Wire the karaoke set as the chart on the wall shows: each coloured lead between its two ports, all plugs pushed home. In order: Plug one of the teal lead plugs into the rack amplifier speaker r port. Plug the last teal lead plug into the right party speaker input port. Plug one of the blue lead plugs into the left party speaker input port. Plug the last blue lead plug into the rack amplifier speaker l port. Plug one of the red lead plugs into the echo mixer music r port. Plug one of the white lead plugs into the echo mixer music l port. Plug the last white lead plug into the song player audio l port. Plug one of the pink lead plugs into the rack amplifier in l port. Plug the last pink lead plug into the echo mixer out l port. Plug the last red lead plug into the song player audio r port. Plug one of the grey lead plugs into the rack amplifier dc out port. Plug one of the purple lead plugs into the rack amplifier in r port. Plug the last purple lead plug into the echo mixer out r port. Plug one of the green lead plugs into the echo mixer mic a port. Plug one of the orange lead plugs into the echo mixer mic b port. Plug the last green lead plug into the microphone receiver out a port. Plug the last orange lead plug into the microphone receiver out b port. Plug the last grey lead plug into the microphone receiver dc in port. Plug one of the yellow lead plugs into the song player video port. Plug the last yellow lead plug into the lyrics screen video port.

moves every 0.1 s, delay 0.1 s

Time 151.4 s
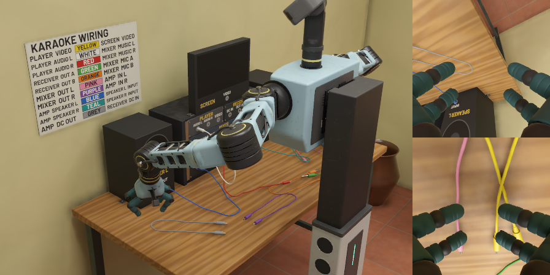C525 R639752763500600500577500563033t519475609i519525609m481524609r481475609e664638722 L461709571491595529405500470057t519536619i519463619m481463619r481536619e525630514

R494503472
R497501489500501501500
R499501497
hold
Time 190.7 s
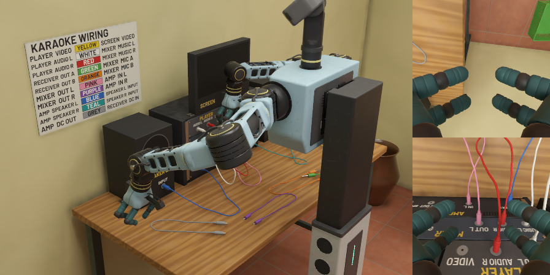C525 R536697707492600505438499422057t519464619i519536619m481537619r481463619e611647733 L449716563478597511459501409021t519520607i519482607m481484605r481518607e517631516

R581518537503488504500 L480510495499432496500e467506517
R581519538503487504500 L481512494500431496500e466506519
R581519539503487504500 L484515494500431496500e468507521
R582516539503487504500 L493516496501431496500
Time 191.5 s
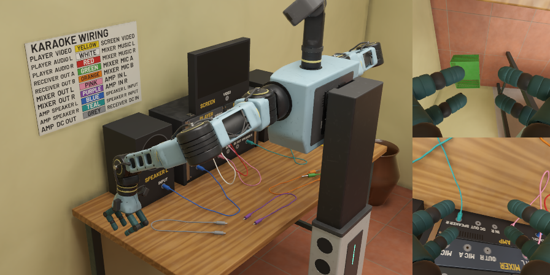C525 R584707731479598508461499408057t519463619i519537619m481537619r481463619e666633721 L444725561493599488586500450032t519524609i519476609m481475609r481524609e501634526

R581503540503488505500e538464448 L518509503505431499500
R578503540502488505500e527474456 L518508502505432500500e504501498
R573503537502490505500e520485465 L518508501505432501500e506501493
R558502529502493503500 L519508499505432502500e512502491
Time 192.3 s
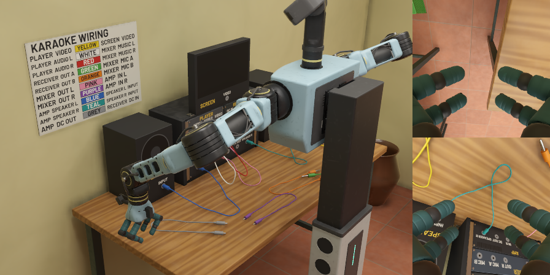C525 R623709751470595506479500402057t519463619i519537619m481537619r481463619e683618697 L456731561502600498551501586032t519524609i519476609m481475609r481524609e504634524

L523508497501464502500
L520506499501480501500
L515504500
hold
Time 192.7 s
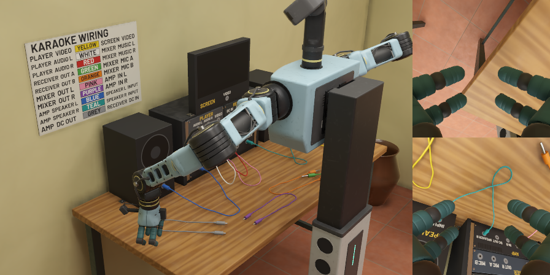C525 R624709751470595506479500402057t519463619i519537619m481537619r481463619e683618697 L464733560500600500512500599032t519524609i519476609m481475609r481524609e509632520

L504501500
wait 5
R500500499
hold
hold
R500500500
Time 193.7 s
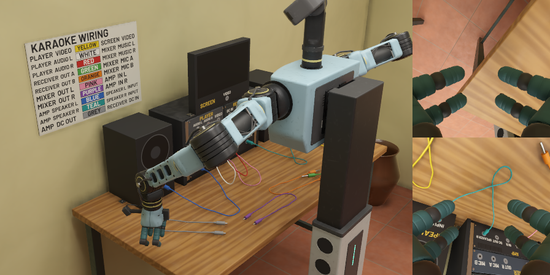C525 R624709751470595506479500402057t519463619i519537619m481537619r481463619e683618697 L465734560500600500512500599032t519524609i519476609m481475609r481524609e510632520

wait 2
B500497500
B500489500
B500477500
B500465500
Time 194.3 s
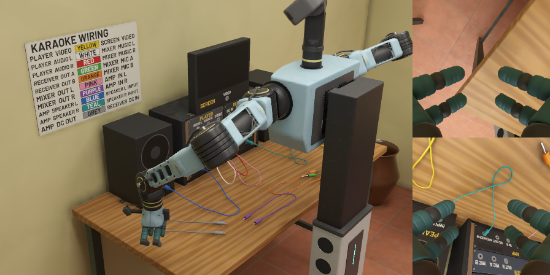C525 R624709751471595507479500402057t519463619i519537619m481537619r481463619e685618699 L465734561500600500512499599032t519524609i519476609m481475609r481524609e511632522

B500455499
B500448499
B500443499
B500441500
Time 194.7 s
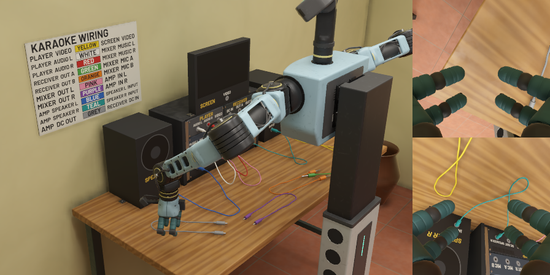C525 R640709768470595506479500402057t519463619i519537619m481537619r481463619e701618717 L481734578500600500512500599032t519524609i519476609m481475609r481524609e527632540

B500442500
B500445499
B500451499
B500459500
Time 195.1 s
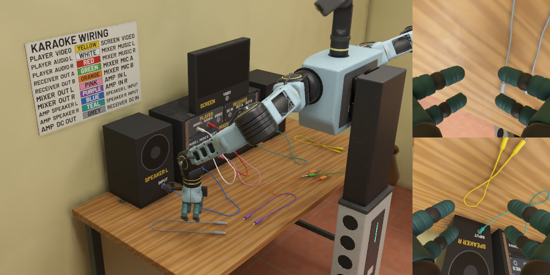C525 R655709784470595506479500402057t519463619i519537619m481537619r481463619e714618731 L495734595500600500512500599032t519524609i519476609m481475609r481524609e540632554

B500469500
B500481500
hold
hold
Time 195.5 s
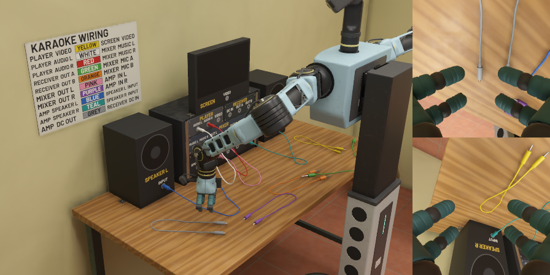C525 R665710795470595506479499402057t519463619i519537619m481537619r481463619e724618741 L505733606500600500512500599032t519524609i519476609m481475609r481524609e549632565

hold
hold
hold
L502501502
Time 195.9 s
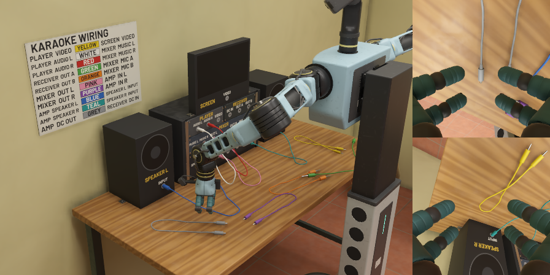C525 R664709794470595507479500402057t519463619i519537619m481537619r481463619e724618741 L504734605500600500512500599032t519524609i519476609m481475609r481524609e549632564

L502517502
L501536502
L501550503
L501552503
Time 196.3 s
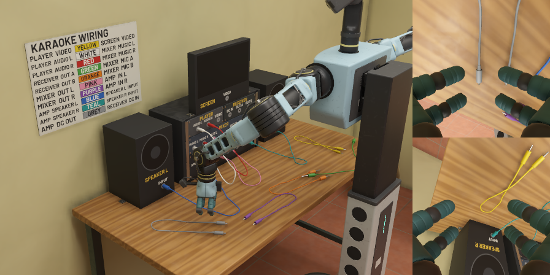C525 R665709795470595506479500402057t519463619i519537619m481537619r481463619e724618741 L505741606500600500512500599032t519524609i519476609m481475609r481524609e543634569

L502538503
L502520502500501501500
hold
hold
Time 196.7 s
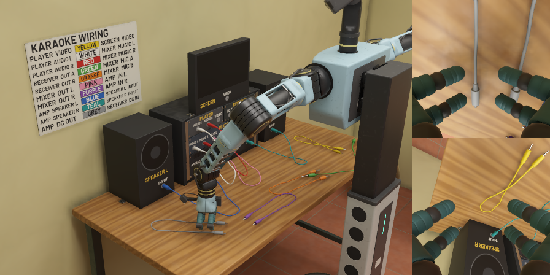C525 R664709795470595506479500402057t519463619i519537619m481537619r481463619e724618741 L505752607501600500512500599032t519524609i519476609m481475609r481524609e537636574

hold
hold
hold
hold
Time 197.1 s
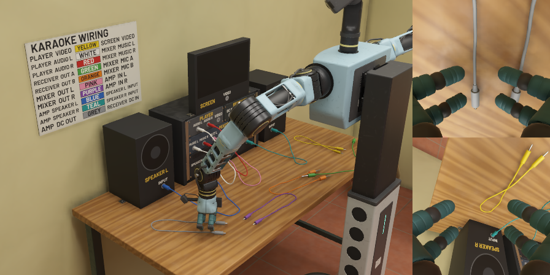C525 R664709795470595506479500402057t519463619i519537619m481537619r481463619e724618741 L505753607500600500513500599032t519524609i519476609m481475609r481524609e536636574

L500500499
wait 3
L500504498t500495500i500505500m500505500r500495500
L500508496
L501512494t500495500i500505500m500505500r500495500
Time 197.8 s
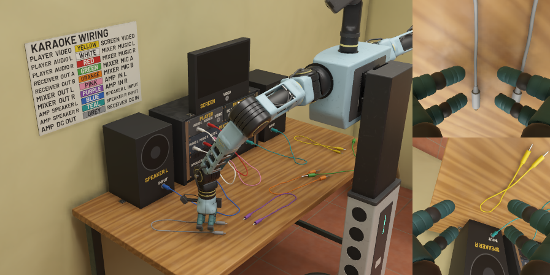C525 R664709795470595506479500402057t519463619i519537619m481537619r481463619e724618741 L505754606500600500513500599026t519521609i519479609m481478609r481521609e536636575

L501514494500501501500t500495500i500505500m500505500r500495500
L501514495t500495500i500505500m500505500r500495500
L501513497t500495500i500505500m500505500r500495500
L501509499t500495500i500505500m500505500r500495500
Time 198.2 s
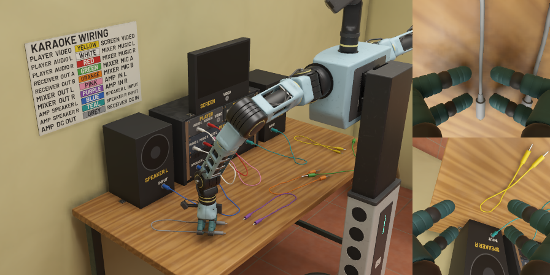C525 R664709795470595506479500402057t519463619i519537619m481537619r481463619e724618741 L505758605499600500513500599016t519516609i519483609m481483609r481517609e534637577

L501506499t500495500i500505500m500505500r500495500
Lt500495500i500505500m500504500r500496500
Lt500495501i500504501m500504501r500496501
Lt500496501i500504501m500504501r500496501
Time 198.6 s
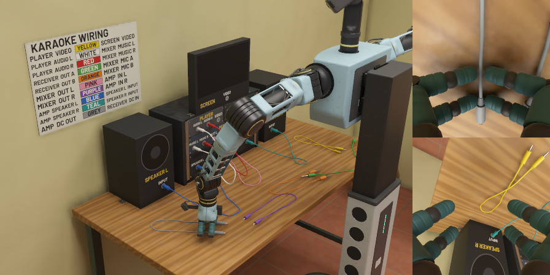C525 R665709795470595506479500402057t519463619i519537619m481537619r481463619e724618741 L505759605499600500513500599003t519509608i519490608m481489608r481511608e533638578

Lt500496501i500504501m500499501r500501501
Lt500496501i500504501
Lt500495500i500505500
Lt500498499i500503498m500503499r500497499
Lt500494494i500511492m500511493r500489493
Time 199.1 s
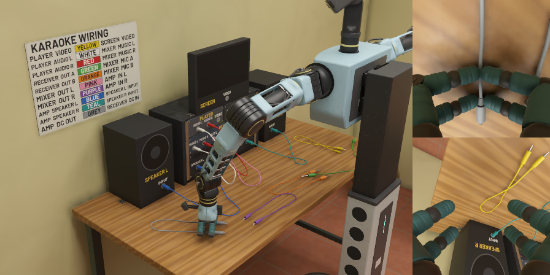C525 R665709795470595506479500402057t519463619i519537619m481537619r481463619e724618741 L505759605498600500514500599000t519506609i519492609m481489608r481511608e533638578

Lt500490490i500517485m500517486r500483486
Lt500488489i500518483m500517485r500483485
L500499499t500489491i500517485m500516486r500484486
L500493499r500485487
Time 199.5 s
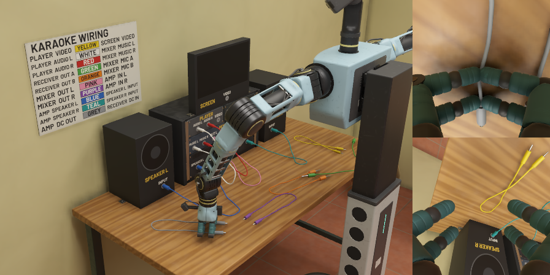C525 R665709795470595506479500402057t519463619i519537619m481537619r481463619e724618741 L505759604499600500513500599000t519505607i519493607m481492606r481507606e533638578

L500485499t500490492i500515487m500514489r500486489
L500475500t500491493i500514488m500512491r500488491
Re500500499 L501457500t500493495i500511492m500509494r500491494e524481477
L504442503500502500500e531477472
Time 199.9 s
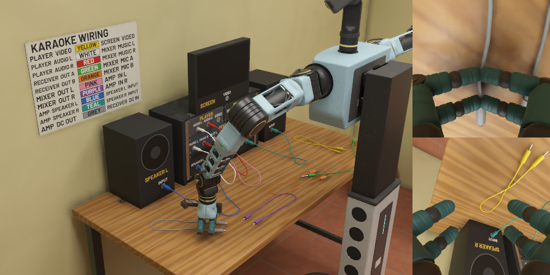C525 R664709795470595506479500402057t519463619i519537619m481537619r481463619e724618741 L505754604499600500513500599000t519505608i519493608m481493606r481506606e538635573

L515440520500511500500t500491493i500513489m500511491r500489491e530477477
L529449541500524500500t500490492i500515487m500513489r500488489e519486487
L543467561499539499500t500489491i500517485m500514488r500486488e500498500
L552483573499551499500t500489490i500517484m500515487r500485487
